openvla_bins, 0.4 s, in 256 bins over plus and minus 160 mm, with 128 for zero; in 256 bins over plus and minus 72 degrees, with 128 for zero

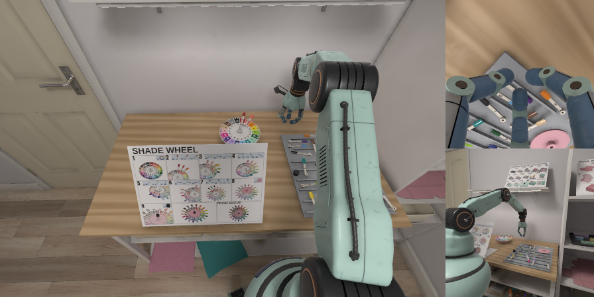R 295 -131 927, 3 59 81, 96 -24 14, 16, tips 0 -16 147, 14 8 146, -14 8 147. Base. Camera 741, 0 -63 -78

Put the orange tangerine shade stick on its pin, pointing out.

174 137 126 131 170 189 29 128 128 128 128 128 128 128 128 128 128 128 128
